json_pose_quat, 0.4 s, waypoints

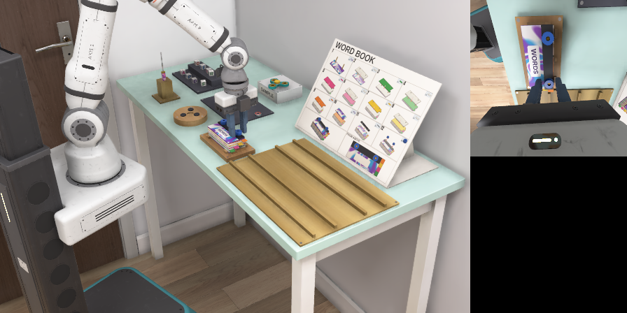R 365 -264 59, 0 0 -100, 97 -23 0, 27. Base. Camera -637 -1232 810, 61 60 -51, 68 -73 -4
{"arm": {"position": [0.365, -0.264, 0.059], "rotation": [0.001, 0.784, 0.621, 0.001], "gripper": 0.027}, "base": [0.000, 0.000, 0.000]}

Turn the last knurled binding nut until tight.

{"arm": {"position": [0.365, -0.264, 0.060], "rotation": [0.001, 0.407, 0.913, 0.001]}, "base": [0.000, 0.000, 0.001]}
